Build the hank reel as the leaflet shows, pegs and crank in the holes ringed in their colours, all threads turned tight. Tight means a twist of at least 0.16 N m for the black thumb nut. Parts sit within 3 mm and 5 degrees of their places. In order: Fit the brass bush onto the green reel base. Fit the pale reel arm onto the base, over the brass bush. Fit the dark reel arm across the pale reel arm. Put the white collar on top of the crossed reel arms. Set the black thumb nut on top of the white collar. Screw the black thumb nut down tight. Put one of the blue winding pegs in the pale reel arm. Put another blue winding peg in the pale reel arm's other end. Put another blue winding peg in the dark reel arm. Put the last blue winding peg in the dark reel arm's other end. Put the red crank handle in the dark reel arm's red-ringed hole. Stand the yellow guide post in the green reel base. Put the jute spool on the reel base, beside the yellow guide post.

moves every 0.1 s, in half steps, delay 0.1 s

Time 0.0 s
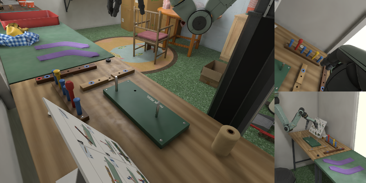C535 R495531437500600500413500450115t519487648i527625649m505626650r484626645e574536438

hold
R500506500
R500520500e500518500
R500536500e500536500
R500546500e502544498
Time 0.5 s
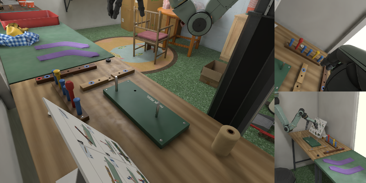C535 R495534437500600500413500450115t519487648i527625649m505626650r484626645e574538438

R500546500e504542499
R500542500e502542498
R500534500e498538502
R500522500e491530502
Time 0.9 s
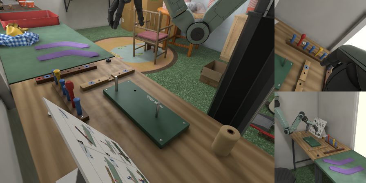C535 R495544437500600500413500450115t519487648i527625649m505626650r484626645e575548437

hold
hold
hold
hold
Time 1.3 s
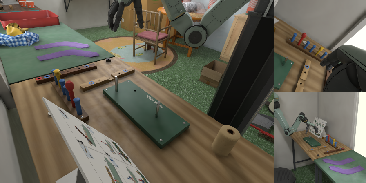C535 R495545437500600500413500450115t519487648i527625649m505626650r484626645e573551438

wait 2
Ri501500500r500492501
Ri502500500m501500500r500462497
Ri503500500m502500500r502428468
Rm503500500r502437444
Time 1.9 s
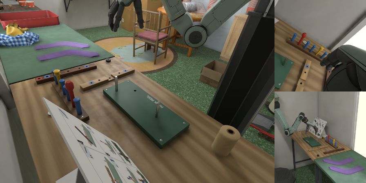C535 R495546437500600500413500450115t519487648i528625649m505626650r484612646e574551438

Rr504467441
Rr501493466
hold
Rr500499497
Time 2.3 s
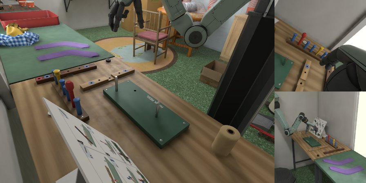C535 R495546437500600500413500450115t519487647i530625649m508626650r486549583e574551438

R499506485t500503501i500494501m500497500
R494516460498502502500t500506501i500491501m500493500
R489526435497504505500t500509501i500489500m500490500r500500499
R486530416496506511500t500510500i500490500m500490500
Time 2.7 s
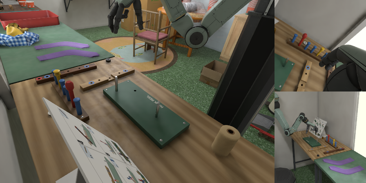C535 R494547433500600499413499451112t520490648i530619650m508622650r486548580e575552436

R488532408496508520500t500510500i500490500m500490500
R490534406495508527500t500511500i500490500m500490500
R490536406494508531500t500511500i500489500m500489500
R490536406494510531500t500511500i500489500m500489500
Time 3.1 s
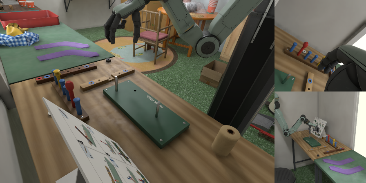C535 R490554413486599497411486456085t520503649i530605650m508609650r486548580e586559425

R488536406493510523500t500511500i500489500m500489500
R484536407490510508500t500510500i500490500m500489500
R480538408489510496500t500510500i500495500m500489500
R480538408486508487500t500508500i500496500m500495500
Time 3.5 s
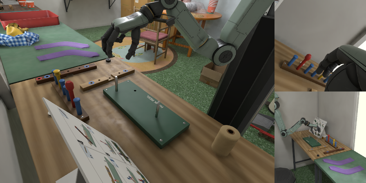C535 R487562393472596494411471464058t520517649i530592650m508595650r486548580e599564418

R480538408485508483500t500502500m500496500
R480538408485508483500t500502500
R480538408484508480500t500506499i500496499m500495499r500500499
R479540410482508476500t500501500i501500500m500499500r500501500
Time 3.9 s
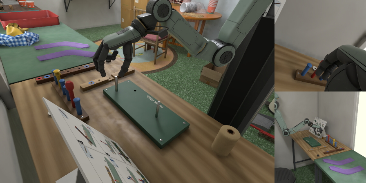C535 R483571372483597485406479472046t520523649i530588650m508588650r486548580e593562412

R481544413482506476500t500501500m500501500
R481548413484506480500t500498500r500500501
R482550415487506485500
R486552418490506490500
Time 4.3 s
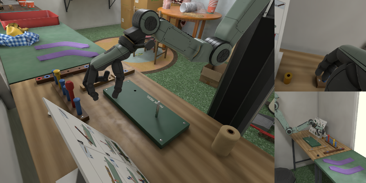C535 R479581352498597474402493479043t520525649i531588650m508588650r486549580e584558405

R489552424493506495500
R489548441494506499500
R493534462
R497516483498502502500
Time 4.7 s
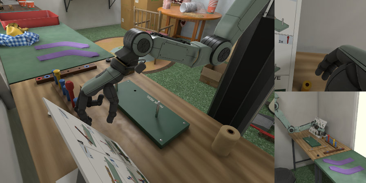C535 R476592335503595469401497483045t520524648i531588650m508588650r486548580e580554399

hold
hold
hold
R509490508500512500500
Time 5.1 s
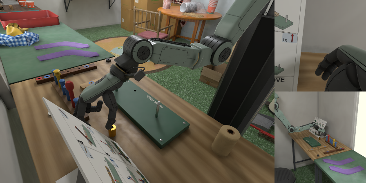C535 R476594333502595468401497484045t520524648i531588650m508588650r486548580e580554398

R519482516500524500500
R525484519500528500500
R523492517500530500500
R524500515502530500500
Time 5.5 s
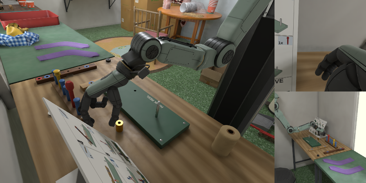C535 R479591336497595467400497499045t520524648i531588650m508588650r486548580e585557399

R522504515502530500500
R522512515500528500500
R522516513498524500500
R515512507500514500500
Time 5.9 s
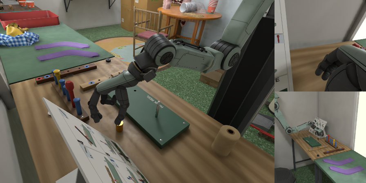C535 R484592339489594469402496521045t520524648i531588650m508588650r486548580e592559399

hold
R498500500500500498500
hold
R500500500
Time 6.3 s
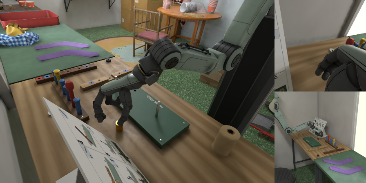C535 R485594340488594469404496528045t520524648i531588650m508588650r486548580e593560399

R504498503500502500500
R520490514500510500500
R535484527500518500500
R541498531500522500500
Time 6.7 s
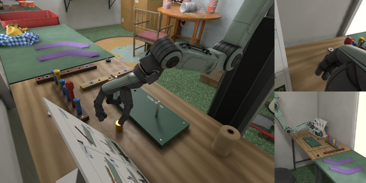C535 R487593342487594470405497531045t520524648i531588650m508588650r486548580e595560400

R537514528500520500500
R522514515500512498500
R505506503
hold
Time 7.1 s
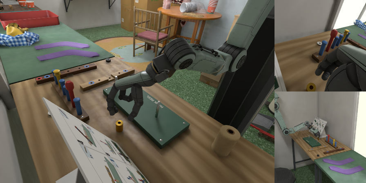C535 R494593347483594471410497543045t520524648i531588650m508588650r486548580e601563402

R500500500502500500500
hold
hold
R497522495
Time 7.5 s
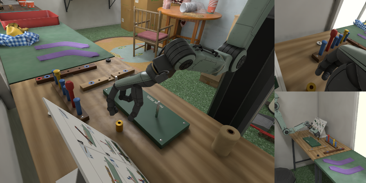C535 R494594347483595472410496544045t520524648i531588650m508588650r486548580e601563402

R494544489
R493550486
R493542486
R497524493
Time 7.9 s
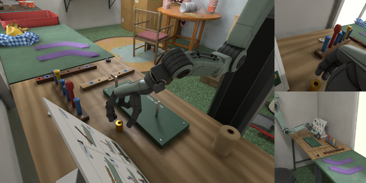C535 R493601345483595473410497544045t520524648i531588650m508588650r486548580e600563401

R500506498
hold
hold
Rt500501500i500498500m500498500
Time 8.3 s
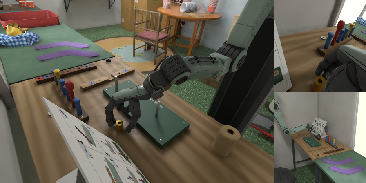C535 R493604344483595472410497544045t520524648i531588650m508588650r486548580e600562401

Rt500505500i500494500m500495500
hold
Ri500494500m500495500
Rt500503500i500494500m500495500
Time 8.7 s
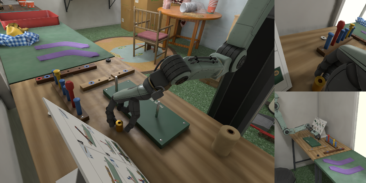C535 R492604344483595472410496544035t520529648i531582650m508583650r486548580e600562401

Rt500503500i500494500m500495500
Rt500503500i500494500m500495500
Rt500503500i500497500m500495500
Rt500504500i499500500m500495500
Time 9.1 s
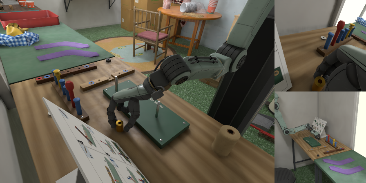C535 R492604344483595472410496544026t520532648i531575650m508577650r486548580e600562401

Rm500495500
Rt500504500m500495500
Rt499500500i500498500m500499500
Rt500506499i500495499m500498499r500500498
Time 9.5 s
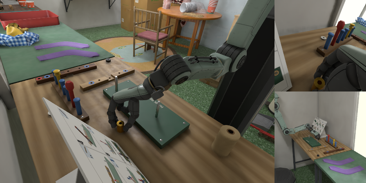C535 R492604344483595472410496544021t520534649i530576650m508573650r486548580e600562401

Rt501513497i499492498m500495497r500500496
R502496500t501517495i499492497m500492496
R511478504t501513496i499494498m500494497r500500496
R525454509i499493498m499493497r500500497
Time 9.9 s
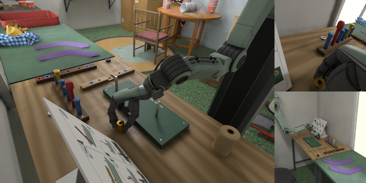C535 R493603344483595472410497544017t520536648i530573650m508573650r486548576e600562401

R544438517t501512497r500500497
R561432522500502500500t501514496m499492497r500501497
R571432524t501516496i499492498m500491497r500501497
R575434525t502518495i499491497r500501497
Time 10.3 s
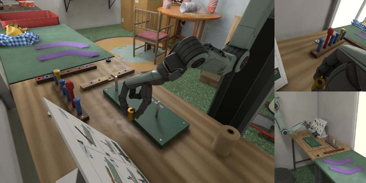C535 R504590348482594472411496545017t520536648i530572650m508572650r486549572e606564404

R578440526m500491496r500501497
R578448528r500501497
R569468524500502498500r500501498
R555488519
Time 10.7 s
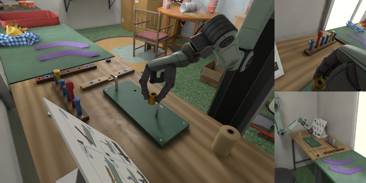C535 R521578354482594472411496545017t520536648i531572650m508572650r486550568e615567410

R530498512
hold
hold
hold
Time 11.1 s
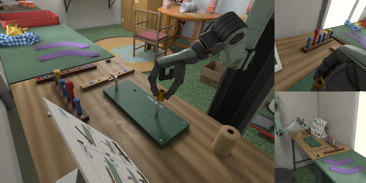C535 R526577356482594473411496545017t520536648i531572650m508572650r486551568e620567414

R498500500502500498500
R496502501506500499500
R496506501
R498508500
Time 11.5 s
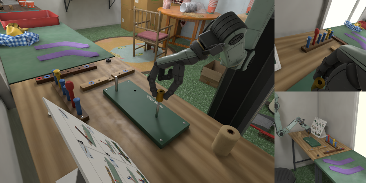C535 R525578356483595475411496545017t520536648i531572650m508572650r486551568e618567413

R500506500
R502506500
R502512500
R500518500
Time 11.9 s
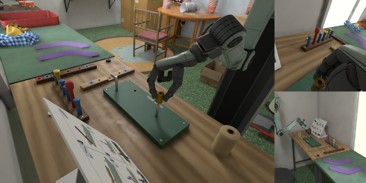C535 R525580356483595475411495545017t520536648i531572650m508572650r486551568e619567413

R500528500
R500536500
R502538500
R500538500
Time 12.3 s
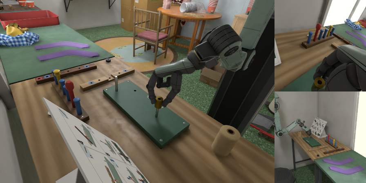C535 R525586356483595475411496545017t520536648i531572650m508572650r486551568e621567415

R500538500
R500540500
R500538500
R500534500
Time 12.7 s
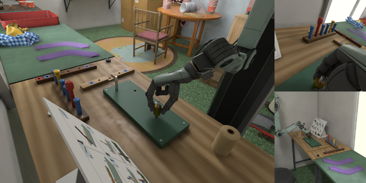C535 R525595356483595475411496545017t520536648i531572650m508572650r486551568e623568417

R502520500
hold
hold
R500502498t501509498i499496499m500495498
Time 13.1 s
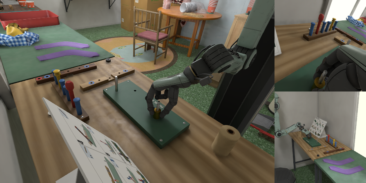C535 R525599356483595475411495545017t520536648i531572650m508572650r486551568e624568418

Rt500499500i500499500m500499500
Ri500501500m500501500
Rt500499500
Ri500501500m500501500
Rt500499500i500501500m500501500
Rt500495500i500505500m500505500r500500501
Rt500492500i500510500m500511500r500498505
Rt500494500i500508500m500511499r500499506
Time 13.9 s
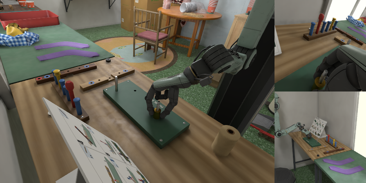C535 R526599356483595475411496545023t520533648i531575650m508576650r486551568e624568418

Rt500498500m500505500r500499507
Rt500501500r500499507
hold
Rm500499500
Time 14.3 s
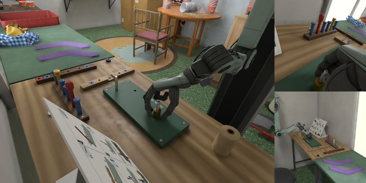C535 R526599356483595475411496545037t520528648i531583650m508585650r486549577e624568418

Rr500500501
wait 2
R503480507t500496500i500504500m500504500
R505460513t500493500i500508500m500507500
R496458528500502500500t500492500i500509500m500508500
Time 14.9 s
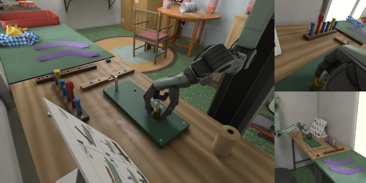C535 R526597356483595475411495545037t520528648i531584650m508585650r486548579e624568419

R483466546500504500500t500494500
R466474567500506498500
R457482581500510498500
R452490586502512500500
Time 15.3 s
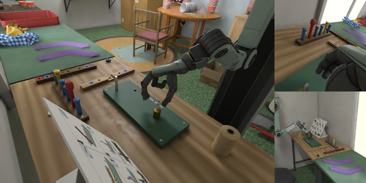C535 R522590366483595475412496548054t519520648i531593650m508592650r486548579e625568419

R450494586502514502500
R450498586502516500500
R450500588502516500500
R450504588502516500500
